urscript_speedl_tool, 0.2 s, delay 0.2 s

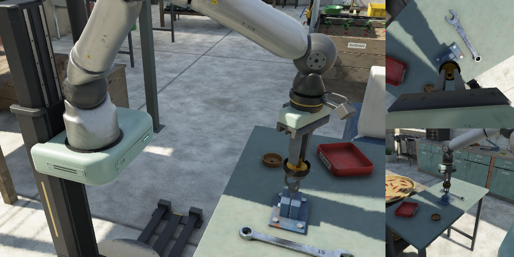R 219 415 624, 0 100 0, -79 0 -61, 19. Camera 576, -1 48 88, 100 2 0

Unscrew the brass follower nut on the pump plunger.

speedl(in_tool([0.000, 0.000, 0.000, -0.01, -0.01, -2.07]), a=5)
rq_move(255)
